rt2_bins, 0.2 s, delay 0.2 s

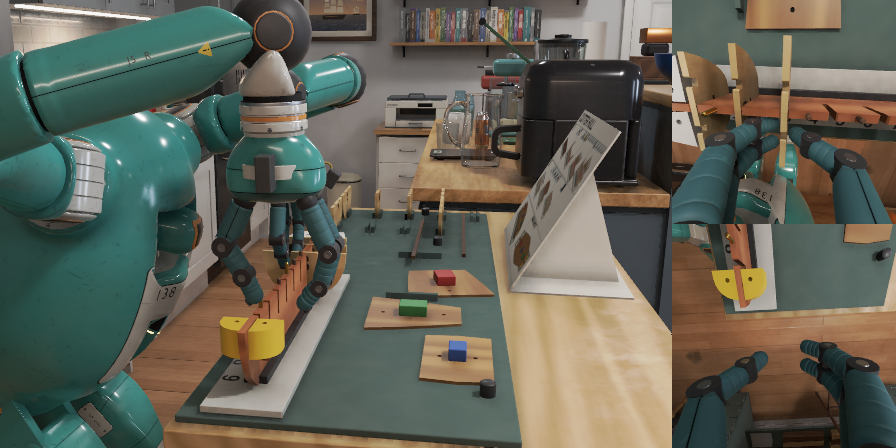R 435 -466 166, 2 1 -100, 100 0 2, 34, tips 0 -26 145, 12 25 146, -12 25 147. L 353 -93 94, 1 8 -100, -1 -100 -8, 10, tips 0 14 145, 12 -13 147, -12 -13 147. Base. Camera 594 -1109 384, -16 96 -23, 99 16 0

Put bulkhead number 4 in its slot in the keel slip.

0 128 128 128 128 128 128 186 128 128 128 128 128 128 128 128 128 128 128 130 128 128 128 220 128 128 128 128 128 128 128 128 128 128 128 128
